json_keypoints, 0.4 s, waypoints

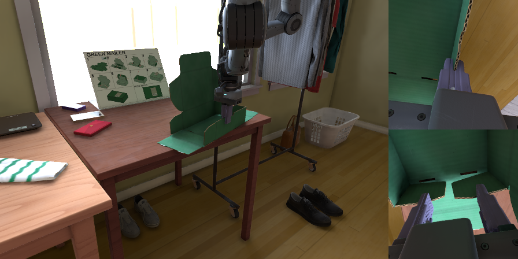R 201 -108 87, 1 0 -100, 100 -5 1, 64. L 123 64 63, 1 0 -100, -100 7 -1, 3. Base. Camera -309 948 429, 51 -77 -39, -83 -55 1
{"right": {"points": [199.7, -108.0, 206.7, 158.8, -106.0, 86.3, 242.9, -110.6, 87.1]}, "left": {"points": [121.8, 63.8, 183.0, 111.3, 65.1, 63.0, 134.0, 63.6, 63.1]}, "base": [0.0, 0.0, 0.000]}

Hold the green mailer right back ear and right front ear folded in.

{"right": {"points": [194.1, -108.1, 197.1, 152.7, -105.8, 76.8, 237.2, -110.5, 77.4]}, "left": {"points": [122.6, 64.0, 182.1, 113.1, 64.3, 62.0, 133.1, 63.1, 62.1]}, "base": [0.2, 0.1, 0.000]}
